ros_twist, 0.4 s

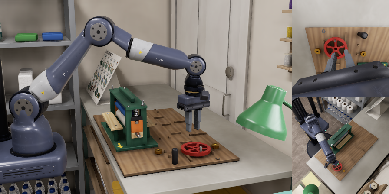R 610 -184 999, -1 0 -100, -96 -28 1, 26. Base. Camera 111 -1284 1415, 28 93 -25, 96 -29 -1

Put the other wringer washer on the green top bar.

twist: {linear: {x: 0.141, y: -0.117, z: -0.130}, angular: {x: 0.00, y: -0.01, z: -0.60}}
gripper: {position: 0.026}
cmd_vel: {linear: {x: 0.000, y: 0.000}, angular: {z: 0.000}}
